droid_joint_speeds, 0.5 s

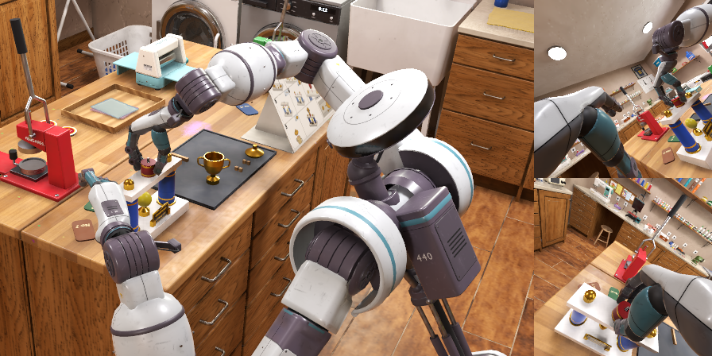R joints 148 18 -89 107 75 -84 83, 680 162 183, 1 3 -100, 99 15 1, 31, tips 21 31 153, 34 81 155, 9 84 154. L joints 39 46 48 134 85 -67 -5, 565 431 222, 69 -31 -66, -60 28 -75, 119, tips 21 14 152, 30 -130 154, 6 -130 154. Torso joints 279. Base. Camera -403 1302 1081, 47 -73 -51, -81 -58 8

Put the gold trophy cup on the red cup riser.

[0.03, 0.16, 0.13, -0.01, 0.15, 0.09, -0.46, 0.61, 0.000, -0.015, 0.000, 0.000, 0.021, 0.000, 0.000, 0.019, 0.000, 0.00, 0.00, -0.01, 0.00, -0.01, 0.00, 0.00, 0.00, 0.000, 0.000, 0.000, 0.000, 0.000, 0.000, 0.000, 0.000, 0.000, 0.002, 0.000, 0.000, 0.000]
